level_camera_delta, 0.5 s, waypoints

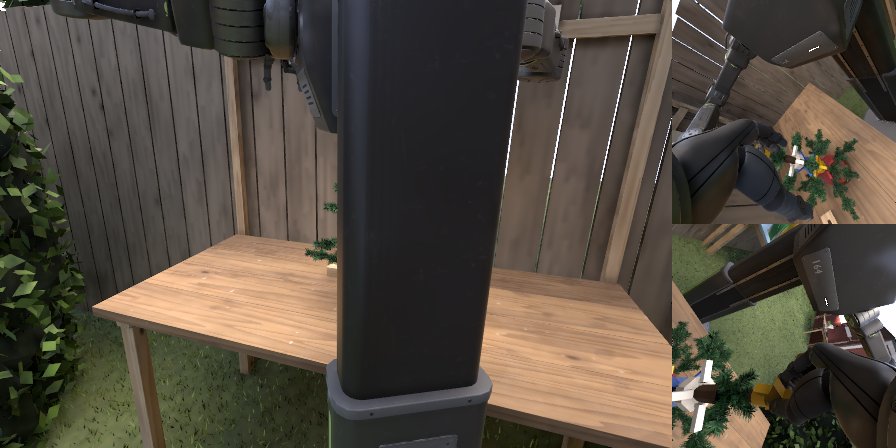R 102 27 970, -45 88 15, -35 -2 -94, 7, tips 11 27 105, 19 46 106, 5 46 105, -9 36 47, -18 35 43. L -116 -60 886, 4 98 20, -96 -2 29, 70, tips 12 2 105, 20 -80 105, 6 -81 105, -8 -34 56, -18 -33 50. Base. Camera 541, 0 29 96, 100 0 0

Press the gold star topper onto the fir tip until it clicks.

R500491501500500500493t503518494i499490496m499492496r500500500l501500501 L500500501500500500501t500500500i500500500m500500500r500500499l500500500 B500500500
